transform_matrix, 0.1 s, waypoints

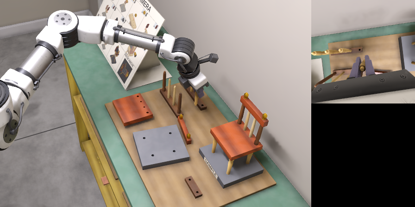R 891 53 122, 37 3 -93, 8 -100 0, 13. Base. Camera 323 -761 1020, 32 64 -70, 90 -43 2
matrix: 0.925 0.079 0.373 0.891 0.073 -0.997 0.032 0.053 0.374 -0.002 -0.927 0.122; gripper: 0.013
base: 0.000 0.000 0.000

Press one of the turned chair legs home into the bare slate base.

matrix: 0.928 0.122 0.352 0.861 0.113 -0.993 0.046 0.039 0.355 -0.003 -0.935 0.126; gripper: 0.000
